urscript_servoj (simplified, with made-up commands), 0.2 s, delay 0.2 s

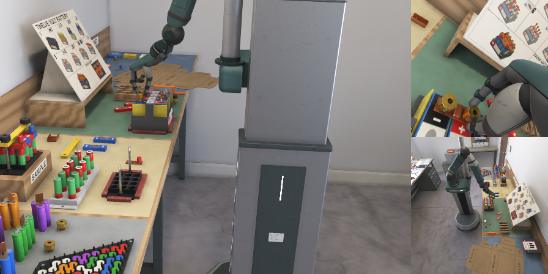R joints -74 36 125 -18 -1, 183 479 954, 1 0 -100, 27 96 1, 6, tips 8 30 125, 21 58 125, 7 45 71. Torso joints 746. Base. Camera -1415 192 1431, 93 3 -37, 5 -100 4
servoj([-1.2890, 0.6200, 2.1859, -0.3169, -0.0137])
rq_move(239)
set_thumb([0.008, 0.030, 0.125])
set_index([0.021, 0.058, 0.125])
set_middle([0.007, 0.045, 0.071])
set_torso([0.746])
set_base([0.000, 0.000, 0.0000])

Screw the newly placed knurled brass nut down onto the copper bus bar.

servoj([-1.2877, 0.6191, 2.1863, -0.3164, -0.0140])
rq_move(236)
set_thumb([0.017, 0.028, 0.125])
set_index([0.015, 0.062, 0.126])
set_middle([0.007, 0.045, 0.070])
